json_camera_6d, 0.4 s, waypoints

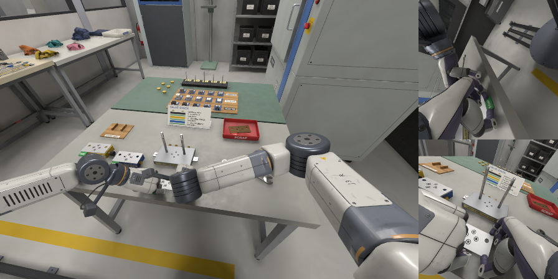R -121 169 594, -31 67 68, 11 -68 73, 31, tips 16 15 111, 15 78 112, 6 43 70, -10 41 62, -22 40 56. L -204 189 580, 4 46 89, -99 -8 9, 13, tips 17 -27 107, 18 -65 107, 6 -44 66, -10 -41 59, -21 -41 54. Base. Head -2 43. Camera 532, 0 -73 -68
{"right": {"position": [-0.121, 0.169, 0.594], "rotation": [-0.944, -0.303, -0.134, 0.114, -0.679, 0.725], "gripper": 0.031, "thumb": [0.016, 0.015, 0.111], "index": [0.015, 0.078, 0.112], "middle": [0.006, 0.043, 0.070], "ring": [-0.010, 0.041, 0.062], "little": [-0.022, 0.040, 0.056]}, "left": {"position": [-0.204, 0.189, 0.580], "rotation": [-0.112, 0.884, -0.453, -0.993, -0.082, 0.085], "gripper": 0.013, "thumb": [0.017, -0.027, 0.107], "index": [0.018, -0.065, 0.107], "middle": [0.006, -0.044, 0.066], "ring": [-0.010, -0.041, 0.059], "little": [-0.021, -0.041, 0.054]}, "base": [0.000, 0.000, 0.000], "head": [-0.043, 0.749]}

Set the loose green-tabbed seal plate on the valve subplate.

{"right": {"position": [-0.121, 0.158, 0.585], "rotation": [-0.944, -0.303, -0.135, 0.114, -0.679, 0.725], "gripper": 0.016, "thumb": [0.016, 0.023, 0.109], "index": [0.017, 0.071, 0.109], "middle": [0.006, 0.043, 0.068], "ring": [-0.010, 0.041, 0.059], "little": [-0.021, 0.040, 0.055]}, "left": {"position": [-0.204, 0.178, 0.569], "rotation": [-0.111, 0.885, -0.451, -0.993, -0.081, 0.086], "gripper": 0.000, "thumb": [0.018, -0.039, 0.101], "index": [0.020, -0.053, 0.102], "middle": [0.006, -0.044, 0.062], "ring": [-0.010, -0.042, 0.055], "little": [-0.021, -0.041, 0.051]}, "base": [0.000, 0.000, 0.000], "head": [-0.043, 0.749]}
